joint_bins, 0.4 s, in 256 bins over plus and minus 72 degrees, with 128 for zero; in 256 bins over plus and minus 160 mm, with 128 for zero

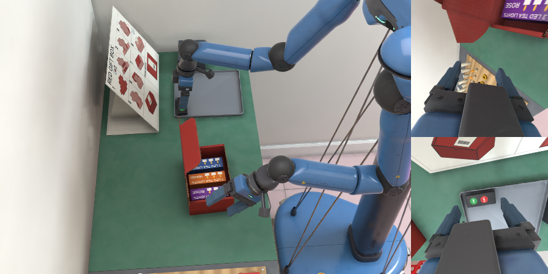R joints 15 23 70 3 -84 -16, 597 -338 66, 16 1 -99, 2 -100 -1, 94. L joints -2 -16 124 -5 -60 -84, 493 221 177, 74 5 -67, -67 -4 -75, 82. Torso joints 759. Base. Camera 549 1071 1529, -1 -64 -77, -100 5 -3

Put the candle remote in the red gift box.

128 131 111 127 141 127 255 128 128 128 128 128 128 223 128 128 128 128
